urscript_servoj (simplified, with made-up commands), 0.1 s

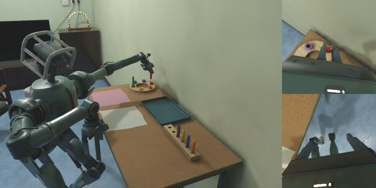R joints 104 44 -87 115 -75 97 -108, 388 -152 928, 0 0 -100, 0 -100 0, 110. L joints 113 92 -93 49 61 -69 24, 300 878 946, 23 57 -79, 93 -37 0, 17. Torso joints 263. Base. Camera 920 -861 1613, -34 83 -43, 92 39 1
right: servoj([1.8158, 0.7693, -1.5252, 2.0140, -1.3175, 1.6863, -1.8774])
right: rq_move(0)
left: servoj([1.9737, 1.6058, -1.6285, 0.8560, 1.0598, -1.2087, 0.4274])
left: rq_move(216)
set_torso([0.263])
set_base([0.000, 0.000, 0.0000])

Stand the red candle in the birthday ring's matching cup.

left: servoj([1.9313, 1.5768, -1.6635, 0.7759, 1.1230, -1.1372, 0.4052])
left: rq_move(228)
set_base([0.000, 0.000, -0.0001])
